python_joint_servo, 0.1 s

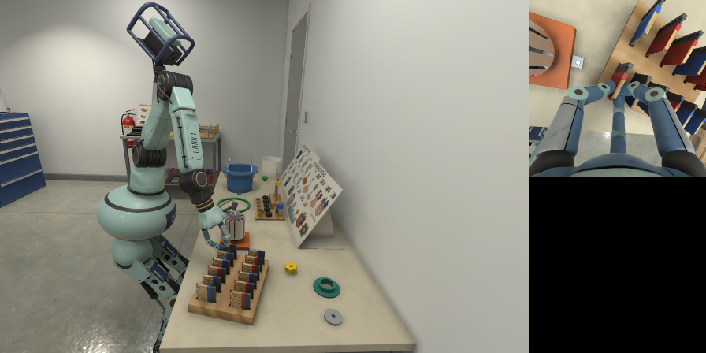R joints 52 28 119 73 23 -15, 334 -362 84, 41 -9 -91, -24 -97 -1, 3, tips 0 -12 146, 6 6 144, -6 6 144. Torso joints 247. Base. Camera 407 -1137 612, 7 94 -33, 100 -6 5
arm.servo_j([0.915, 0.482, 2.084, 1.278, 0.403, -0.259])
arm.gripper.move(0.003)
arm.move_thumb(0.000, -0.012, 0.146)
arm.move_index(0.006, 0.006, 0.144)
arm.move_middle(-0.006, 0.006, 0.144)
torso.move(0.247)
base.move(0.000, 0.000, 0.000)

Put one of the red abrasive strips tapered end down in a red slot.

arm.servo_j([0.910, 0.406, 2.102, 1.149, 0.406, -0.227])
arm.gripper.move(0.001)
arm.move_thumb(0.000, 0.002, 0.139)
arm.move_index(0.000, -0.004, 0.139)
arm.move_middle(0.000, -0.003, 0.139)
